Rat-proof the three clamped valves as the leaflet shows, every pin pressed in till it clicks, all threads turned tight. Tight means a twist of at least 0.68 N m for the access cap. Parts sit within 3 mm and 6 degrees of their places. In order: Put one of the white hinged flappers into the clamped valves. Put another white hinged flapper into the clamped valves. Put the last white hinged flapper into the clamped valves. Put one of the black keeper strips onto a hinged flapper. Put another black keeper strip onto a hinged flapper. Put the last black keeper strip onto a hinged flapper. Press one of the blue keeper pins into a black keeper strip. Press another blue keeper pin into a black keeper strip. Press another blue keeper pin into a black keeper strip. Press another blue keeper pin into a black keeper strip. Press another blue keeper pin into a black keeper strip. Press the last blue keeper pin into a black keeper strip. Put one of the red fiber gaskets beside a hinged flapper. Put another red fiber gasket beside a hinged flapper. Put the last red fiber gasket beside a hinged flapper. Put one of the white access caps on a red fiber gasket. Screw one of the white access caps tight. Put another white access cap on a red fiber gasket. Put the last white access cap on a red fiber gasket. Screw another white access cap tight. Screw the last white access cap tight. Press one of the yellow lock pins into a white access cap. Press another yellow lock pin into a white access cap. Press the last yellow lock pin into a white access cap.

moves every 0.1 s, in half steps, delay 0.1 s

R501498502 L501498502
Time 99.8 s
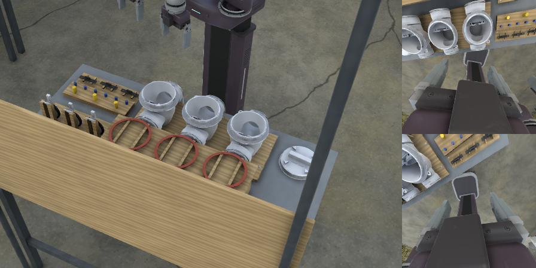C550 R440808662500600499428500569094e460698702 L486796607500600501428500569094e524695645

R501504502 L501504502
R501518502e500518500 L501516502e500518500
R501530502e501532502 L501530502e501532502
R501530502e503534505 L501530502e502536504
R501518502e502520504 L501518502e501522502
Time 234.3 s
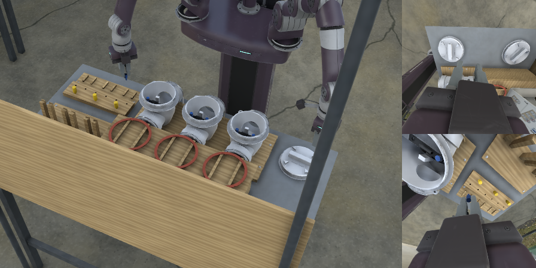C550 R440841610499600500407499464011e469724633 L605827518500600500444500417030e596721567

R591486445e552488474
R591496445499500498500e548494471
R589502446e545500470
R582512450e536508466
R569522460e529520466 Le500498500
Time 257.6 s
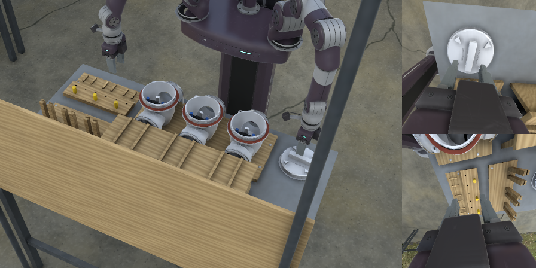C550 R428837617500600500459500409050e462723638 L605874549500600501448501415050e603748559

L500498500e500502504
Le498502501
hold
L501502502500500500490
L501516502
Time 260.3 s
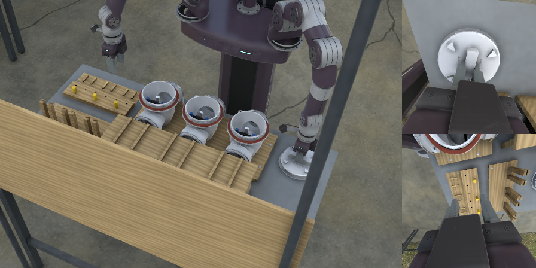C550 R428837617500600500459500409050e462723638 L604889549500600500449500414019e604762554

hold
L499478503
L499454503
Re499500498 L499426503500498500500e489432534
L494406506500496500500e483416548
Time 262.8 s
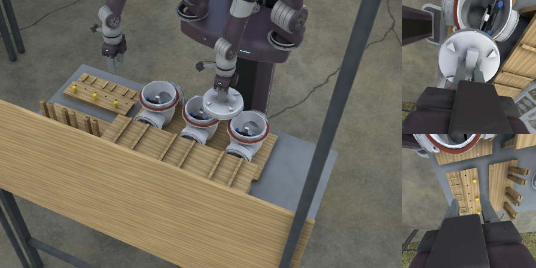C550 R428837617500600500459500409050e462723638 L524837577501600500468500405019e550718596

L427524529
L445528524500496504500
L468528513
L488524507
L497514504
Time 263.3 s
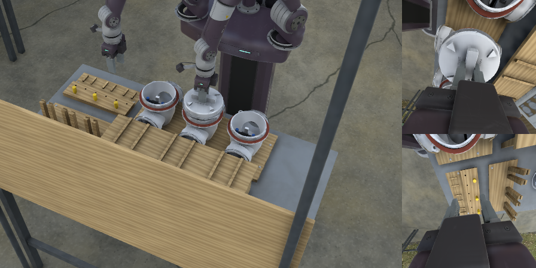C550 R427837617500600500459500409050e462723638 L511844582500600500471500404019e541724597

hold
hold
hold
L502506499
L502514499
L503516501
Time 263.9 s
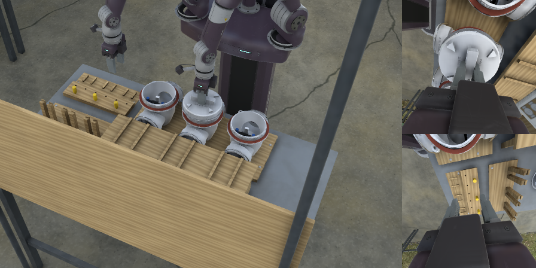C550 R427837617500600500459500409050e462723638 L511847582500600500471500404019e539727596

L503514501500500500500
L505512502
L505510502
L503506501
hold
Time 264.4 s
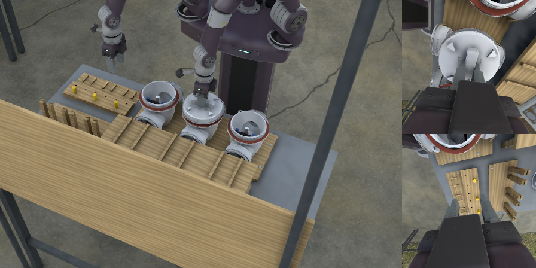C550 R428837617500600500459500409050e462723638 L511850582500600500471500404020e537729596

hold
L503504501500544500500
L503504501500590500500
L503504501500610500500
L503504501500612500500
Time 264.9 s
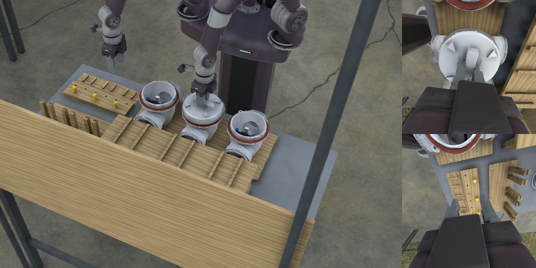C550 R428837617500600500459500409050e462723638 L511850582500600500436500423019e537729596

L502504499498612501500
L502504499498612501500
L502504499498612501500
L500504500498614501500
L500504500498614501500
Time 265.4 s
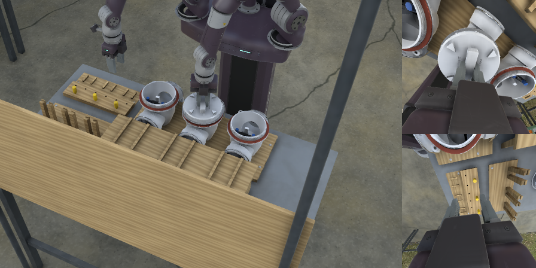C550 R428837617500600500459500409050e462723638 L511850582500600501403500523019e537729595

L500504500498612501500
L500504500498612501500
L500504500498612501500
L500504500498614501500
L500504500498612501500
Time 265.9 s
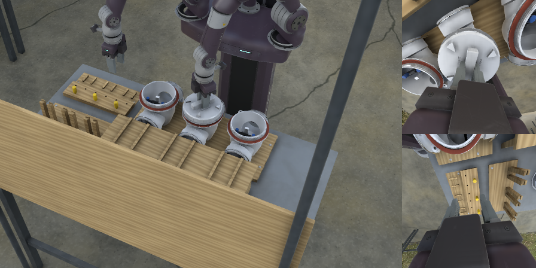C550 R428837617500600500459500409050e462723638 L512850582501600501468499595019e537729595

L498504501499612503500
L498504501499612503500
L498504501499614503500
L498504501499614503500
L498504501499612503500
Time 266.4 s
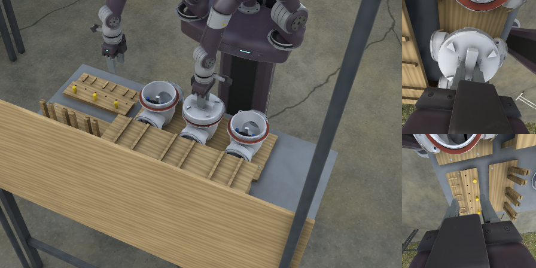C550 R428837617500600500459500409050e462723638 L512850582501600501555499583020e537730595

L499504503499612503500
L499504503499612503500
L499504503499614503500
L499504503499614503500
L501504502500612500500
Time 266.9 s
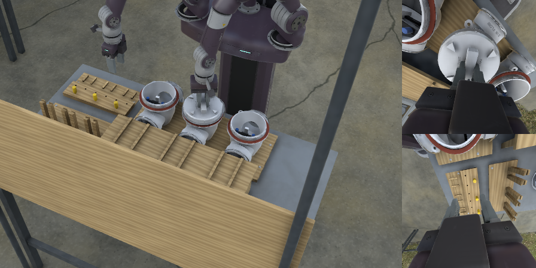C550 R428837617500600500459500409050e462723638 L511850582500600500600500498020e537730595

L501502502500612500500
L501504502500604500540
L501504502500568500540
L501504502500528500540
L501504502500504500540
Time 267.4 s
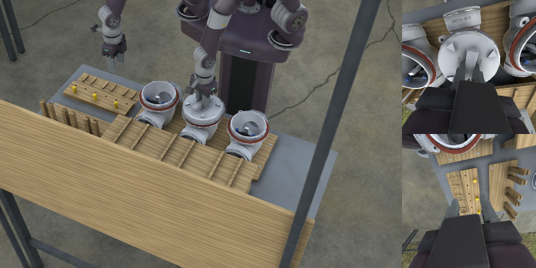C550 R428837617500600500459500409050e462723638 L511851582500600500568500427019e537730595

L501504502500500500540
L501504502500500500540
L501502502500500500527
L505500502
hold
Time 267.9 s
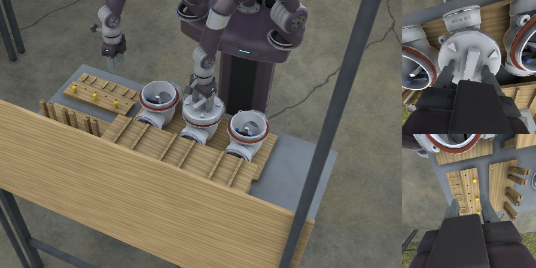C550 R427837617500600500459500409050e462723638 L511851582500600500567500426064e537730595

L505492502
L503482501500496500500
L503468501501484502500
L503462501501466502500
L503472501500434500500
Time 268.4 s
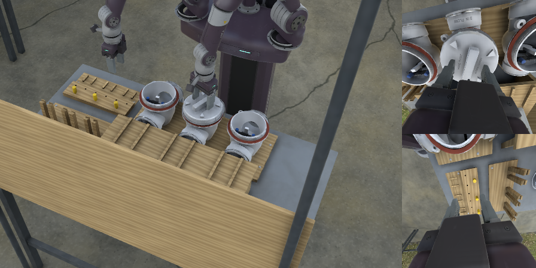C550 R427837617500600500459500409050e462723638 L511847582500600501573501432064e539728596

L503490501500406500500
L501500502500392500500
L503500501500388500500
L503498501500388500500
L503498501500388500500
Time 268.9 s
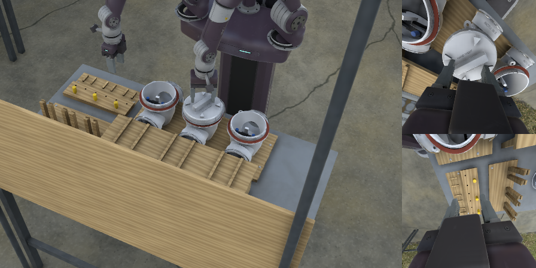C550 R427837617500600500459500409050e462723638 L511844582500600500597500522064e540725597

L503498501500388500500
L503498501501388502500
L503500501501388502500
L504500503502388499500
L504498503502388499500
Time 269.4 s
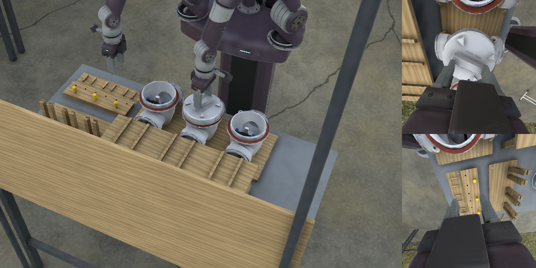C550 R427837617500600500459500409050e462723638 L511845582500600500533500595064e540725597

L503498501501390502500
L503498501501388502500
L503498501500388500500
L503498501500388500500
L503500501500388500500
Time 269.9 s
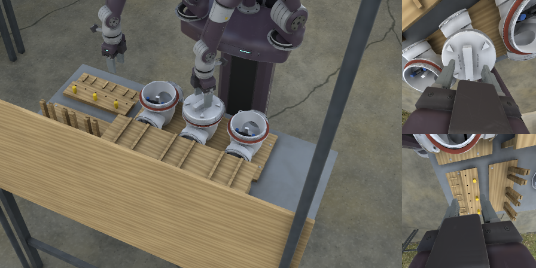C550 R427837617500600500459500409050e462723638 L511844582500600500437500578064e540725597

L504500503501390502500
L504498503501390502500
L503498501501388502500
L503498501500388500500
L503498501500390500500
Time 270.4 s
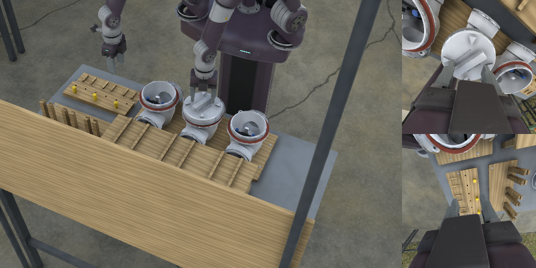C550 R427837617500600500459500409050e462723638 L511844582500600500401500489064e540725597

L503498501501388502500
L503498501501388502500
L504500503501388502500
L503500501500388500500
L503498501500388500500
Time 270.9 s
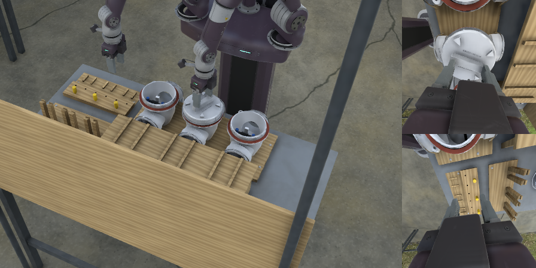C550 R427837617500600500459500409050e462723638 L511845582500600500457500410064e540725597

L503498501500388500500
L504498503500396500500
L503498501500434500500
L503498501
hold
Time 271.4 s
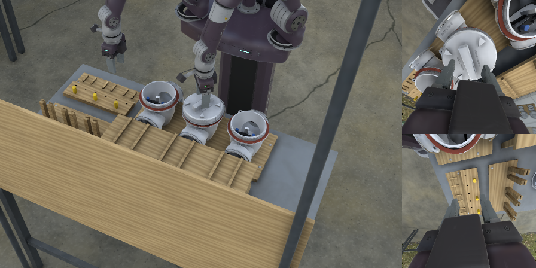C550 R427837617500600500459500409050e462723638 L511844582500600500525500403064e540725597

hold
hold
hold
L505498502
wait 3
L503512501
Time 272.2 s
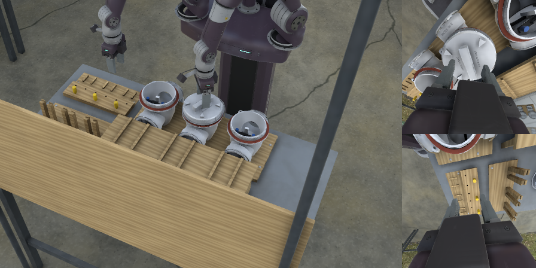C550 R427837617500600500459500409050e462723638 L511844582500600500525500403064e540725597

L503526501
L503530501
L503522501499498503500
L503512501
hold
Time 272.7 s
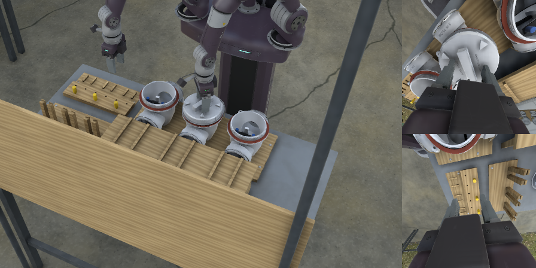C550 R427837617500600500459500409050e462723638 L511850582500600500525500403064e537730595

hold
L501498502500500500460
L501498502500500500460
L503498501500500500460
L504498503500502500467
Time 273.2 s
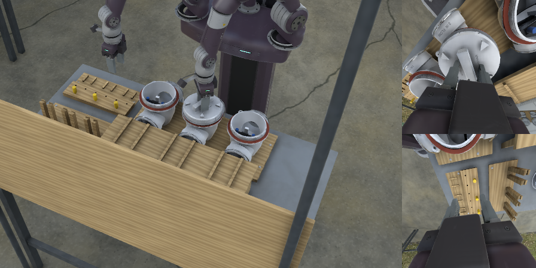C550 R427837617500600500459500409050e462723638 L511851582500600500526500403023e537730596

L503498501
hold
L503498501500508500500
L503498501500546500500
L503498501498588501500
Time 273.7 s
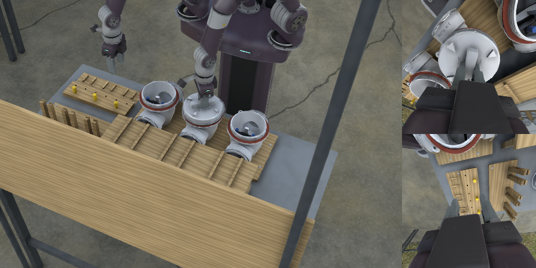C550 R428837617500600500459500409050e462723638 L511851582500600500523500403020e537730595

L503498501498610501500
L503498501498612501500
L503498501498614501500
L503498501498614501500
L503498501498614501500
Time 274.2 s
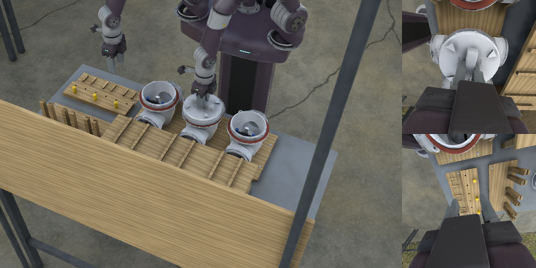C550 R428837617500600500459500409050e462723638 L511851582500600501429501430019e537730595

L503498501498614501500
L503498501496614502500
L503498501496614502500
L503498501496614502500
L503498501496614502500
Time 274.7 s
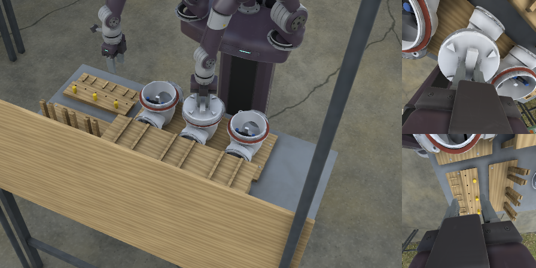C550 R427837617500600500459500409050e462723638 L511851582500600501401500514020e537730595

L503498501496612502500
L503498501496614502500
L503498501496614502500
L503498501496614502500
L503498501498614501500
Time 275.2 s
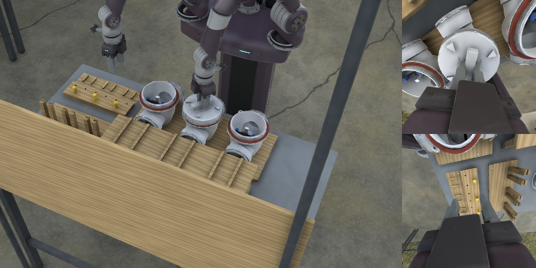C550 R427837617500600500459500409050e462723638 L511851582500600501471499596020e537730595

L503498501498614501500
L503498501498614501500
L503498501498614501500
L503498501498614501500
L503498501498614501500
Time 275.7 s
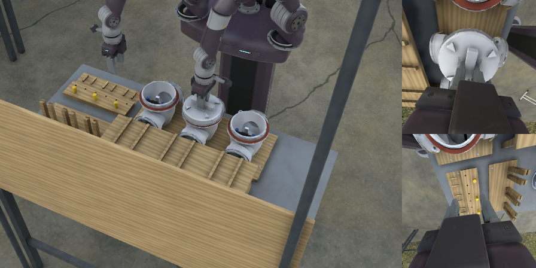C550 R427837617500600500459500409050e462723638 L511851582501600501560499580019e537730595

L503498501498614501500
L503498501498614501500
L503498501499614503500
L503498501499614503500
L503498501498614501500
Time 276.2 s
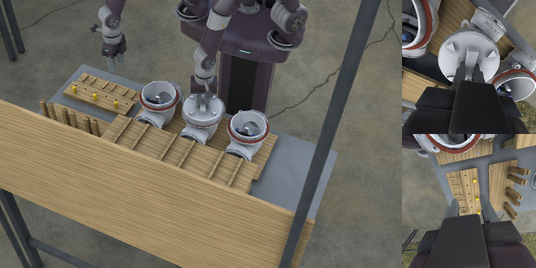C550 R427837617500600500459500409050e462723638 L511852582501600501599500489020e537731595

L503498501498606501540
L503498501498568501540
L503498501499526503540
L503498501499504503515
hold
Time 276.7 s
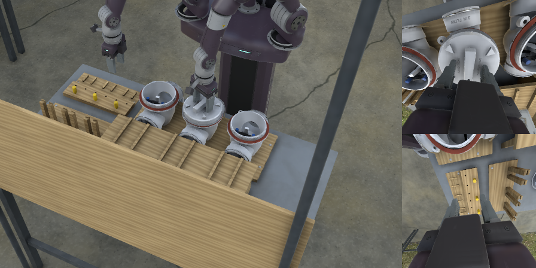C550 R428837617500600500459500409050e462723638 L511852582500600501568501426061e537730595

hold
hold
L503490501
L503482501500496500500
L503468501500484500500
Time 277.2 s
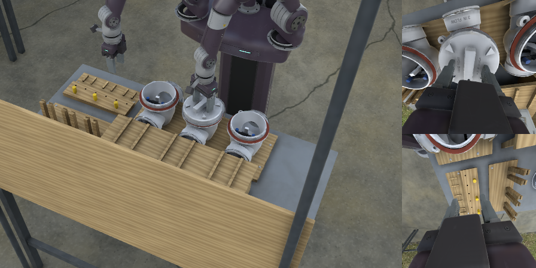C550 R427837617500600500459500409050e462723638 L511850582499600500568501427064e537730595

L503462501500466500500
L504472503500434500500
L504490503502406499500
L503498501502390499500
L502498499500388500500
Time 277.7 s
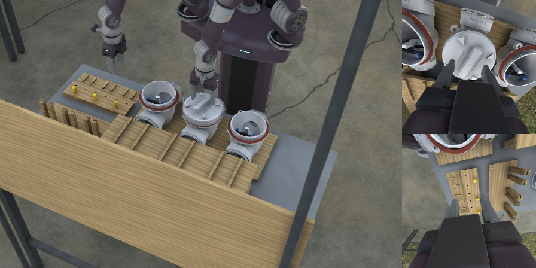C550 R427837617500600500459500409050e462723638 L511845582500600500598500483064e540726597

L503498501501388502500
L504498503501388502500
L504498503500388500500
L503498501502388499500
L501500502503388501500
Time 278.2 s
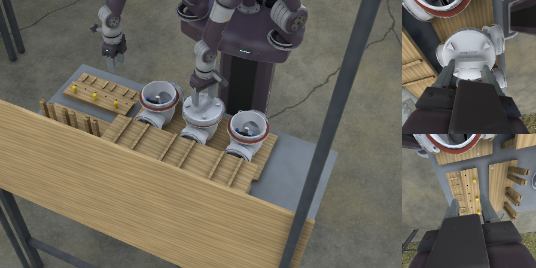C550 R428837617500600500459500409050e462723638 L511845582500600500567500574064e540725597

L503500501501388502500
L503498501500390500500
L503498501500390500500
L503498501501388502500
L503498501501388502500
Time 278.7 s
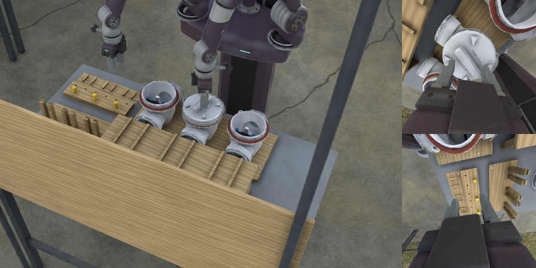C550 R427837617500600500459500409050e462723638 L511845582500600500473500596064e540726597

L503498501503388501500
L504498503503388501500
L504498503501388502500
L503498501500388500500
L503500501502388499500
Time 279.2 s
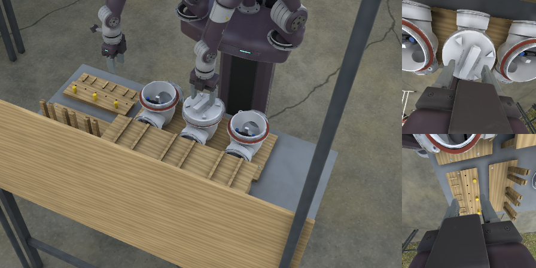C550 R427837617500600500459500409050e462723638 L511845582500600500404500528064e540725597

L503500501501390502500
L503498501501390502500
L503498501501388502500
L503498501500388500500
L504498503500390500500
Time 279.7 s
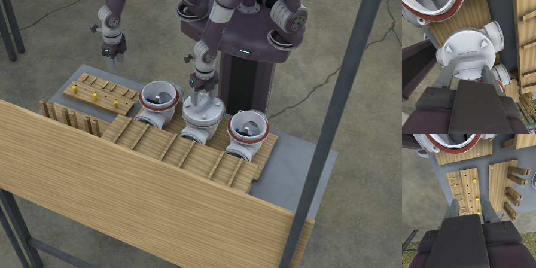C550 R427837617500600500459500409050e462723638 L511845582500600500425500434064e540726597

L504498503501388502500
L503498501501388502500
L503498501501388502500
L503498501500396500500
L503500501500434500500
